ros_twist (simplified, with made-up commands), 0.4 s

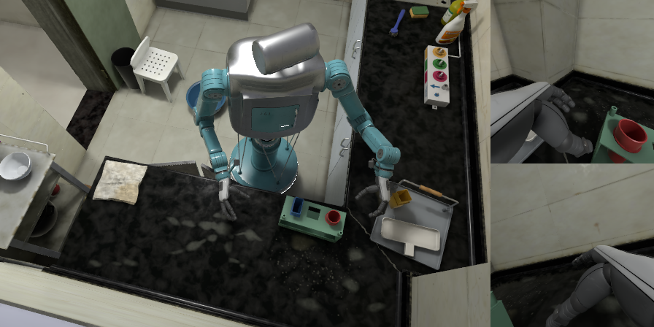R 491 -174 135, 58 67 -47, 81 -55 23, 96, tips 15 -12 123, 21 106 124, 4 106 125. L 539 330 182, 32 -63 -71, -89 -46 0, 69, tips 15 -5 125, 21 -88 125, 4 -88 125. Base. Camera 884 -172 1449, -41 2 -91, 8 100 -1

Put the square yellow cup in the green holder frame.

right_twist: {linear: {x: 0.000, y: 0.000, z: 0.000}, angular: {x: 0.00, y: 0.00, z: 0.00}}
right_gripper: {position: 0.096}
right_thumb: {thumb_x: 0.000, thumb_y: 0.000, thumb_z: 0.000}
right_index: {index_x: 0.000, index_y: 0.000, index_z: 0.000}
right_middle: {middle_x: 0.000, middle_y: 0.000, middle_z: 0.000}
left_twist: {linear: {x: -0.051, y: 0.236, z: -0.025}, angular: {x: -0.02, y: -0.01, z: -0.35}}
left_gripper: {position: 0.069}
left_thumb: {thumb_x: 0.000, thumb_y: 0.000, thumb_z: 0.000}
left_index: {index_x: 0.000, index_y: 0.000, index_z: 0.000}
left_middle: {middle_x: 0.000, middle_y: 0.000, middle_z: 0.000}
cmd_vel: {linear: {x: 0.000, y: 0.000}, angular: {z: 0.000}}
